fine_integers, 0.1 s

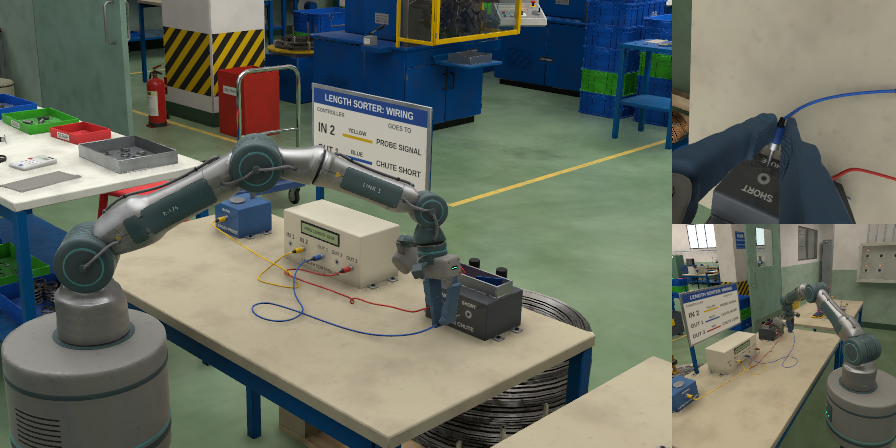R 367 -672 876, -8 -18 -98, 40 89 -20, 11. Base. Camera -1452 -1263 1735, 86 40 -32, 42 -91 1
36714,-67153,87591,-6480,-30158,3083,1063,0,0,0

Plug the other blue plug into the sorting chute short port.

37331,-67479,86919,-6152,-30225,3255,0,3,0,3
